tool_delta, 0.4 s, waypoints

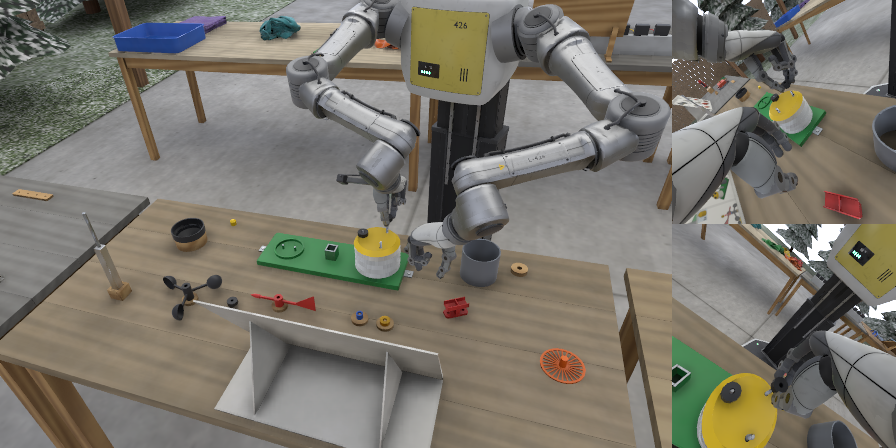R 79 694 967, 3 100 0, 32 -1 95, 18, tips 16 32 134, 26 67 136, 7 65 135, -11 47 61. L 158 716 796, 0 100 1, 75 1 -67, 33, tips 15 -26 134, 26 -75 135, 7 -75 136, -11 -44 71. Base. Camera 847, -4 59 81, 100 7 0

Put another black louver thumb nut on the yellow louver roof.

R501499505500500500486t501509498i499494498m500497499r500500500 L500499500500500501501t500500499i500500500m500500500r500500500 B500501500
